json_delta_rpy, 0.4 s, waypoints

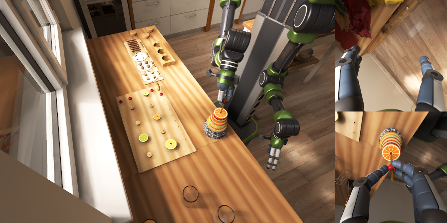R 490 226 1063, -7 18 -98, -93 -38 0, 9, tips 0 -14 146, 12 11 146, -12 13 147. L 289 478 717, 31 34 -89, -76 -47 -45, 126, tips 0 75 145, 12 -74 147, -12 -74 147. Base. Camera 959 524 1640, -33 -52 -79, -84 54 0

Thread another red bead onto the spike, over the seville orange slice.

{"right": {"position": {"x": -0.1, "y": -0.9, "z": -61.8}, "rotation": {"roll": 6.9, "pitch": 2.9, "yaw": 0.2}, "grip": 0.00, "thumb": {"thumb_x": 0.0, "thumb_y": 4.8, "thumb_z": -1.4}, "index": {"index_x": 0.0, "index_y": -2.4, "index_z": -0.9}, "middle": {"middle_x": 0.0, "middle_y": -5.1, "middle_z": -2.0}}, "left": {"position": {"x": 0.0, "y": -0.2, "z": 0.1}}}
